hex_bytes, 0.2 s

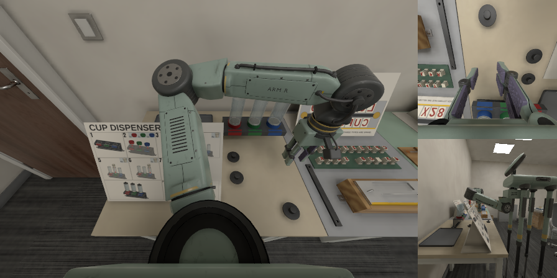R 284 388 248, 5 100 1, -100 5 0, 38. Base. Head 0 50. Camera 553, 0 77 64, 100 0 0

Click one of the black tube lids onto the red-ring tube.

9F27FA9507C17E97FEAEE800800800800800
